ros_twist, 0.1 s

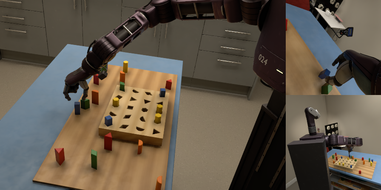R 565 -342 77, -1 0 -100, 97 -22 -1, 22, tips 12 15 104, 12 63 105, 5 36 62, -8 34 56, -18 33 50. Base. Camera 676 475 675, -33 -75 -58, -93 35 8

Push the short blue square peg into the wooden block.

twist: {linear: {x: 0.000, y: 0.000, z: 0.000}, angular: {x: 0.00, y: 0.00, z: 0.00}}
gripper: {position: 0.022}
thumb: {thumb_x: 0.000, thumb_y: 0.000, thumb_z: 0.000}
index: {index_x: 0.000, index_y: 0.000, index_z: 0.000}
middle: {middle_x: 0.000, middle_y: 0.000, middle_z: 0.000}
ring: {ring_x: 0.000, ring_y: 0.000, ring_z: 0.000}
little: {little_x: 0.000, little_y: 0.000, little_z: 0.000}
cmd_vel: {linear: {x: 0.000, y: 0.000}, angular: {z: 0.00}}
